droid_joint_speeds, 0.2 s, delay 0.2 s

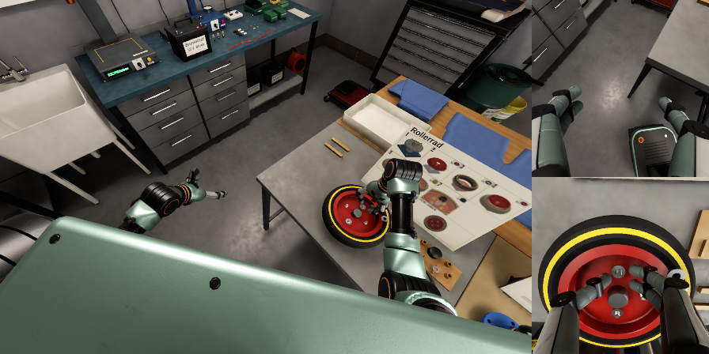R joints 14 8 87 7 -101 121, 495 -293 97, 0 -1 -100, -52 -85 1, 24, tips 0 -21 145, 12 20 146, -12 20 146. L joints -32 35 127 21 -53 103, 403 300 151, 60 -11 -79, -18 -98 0, 107, tips 0 63 145, 12 -61 147, -12 -62 147. Torso joints 931. Base. Camera 119 16 797, 50 12 -86, 23 -97 0

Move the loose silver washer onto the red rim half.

[-0.03, 0.04, 0.14, -0.03, -0.13, -1.93, 0.80, 0.000, 0.000, 0.000, 0.000, 0.000, 0.000, 0.000, 0.000, 0.000, 0.00, 0.00, 0.00, 0.00, 0.00, 0.00, 0.15, 0.000, 0.000, 0.000, 0.000, 0.000, 0.000, 0.000, 0.000, 0.000, 0.000, 0.000, 0.000, 0.00]
